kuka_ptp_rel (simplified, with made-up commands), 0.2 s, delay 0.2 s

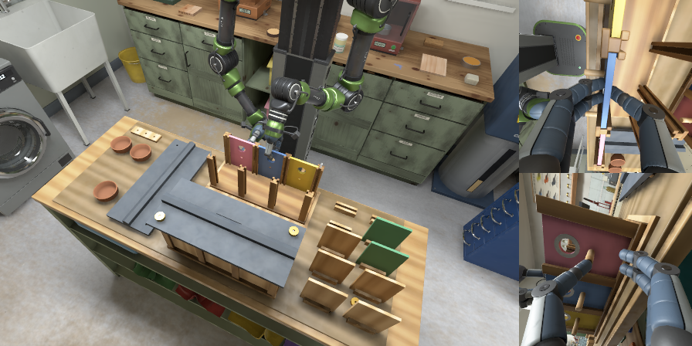R joints -78 -19 65 -135 -99 -66, 331 -62 67, 100 0 1, 1 -34 -94, 39, tips 0 -28 145, 12 28 147, -12 28 146. L joints -32 -10 131 -20 -85 -152, 391 69 171, 1 0 -100, 100 0 1, 1, tips 0 11 144, 12 -8 145, -12 -7 145. Torso joints 746. Base. Camera 1062 286 936, -58 -23 -78, -41 91 4

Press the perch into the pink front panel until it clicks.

R: PTP_REL {A1 1.15, A2 0.23, A3 -0.14, A4 -0.71, A5 0.64, A6 0.58}
R: GRIP(39.9)
L: PTP_REL {A1 0.06, A2 0.06, A3 -0.09, A4 0.04, A5 0.02, A6 -0.04}
L: GRIP(0.0)
